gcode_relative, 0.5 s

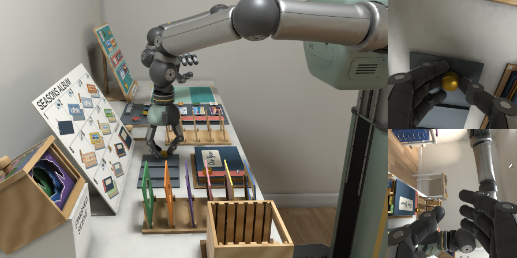R 531 -93 229, -55 84 -1, -1 0 100, 20, tips 0 -20 145, 23 18 146, 0 18 147, -23 18 147. L 619 112 26, 0 0 -100, -100 -5 0, 20, tips 0 17 144, 23 -14 145, 0 -21 147, -23 -14 146. Base. Camera 628 1124 471, -9 -93 -35, -100 9 1

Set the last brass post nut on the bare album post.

T1 G91 G1 X0.0 Y0.0 Z0.0 A0.0 B0.0 C0.0 S19.8
T2 G91 G1 X-36.7 Y32.8 Z45.4 A0.1 B-0.1 C-1.4 S5.5
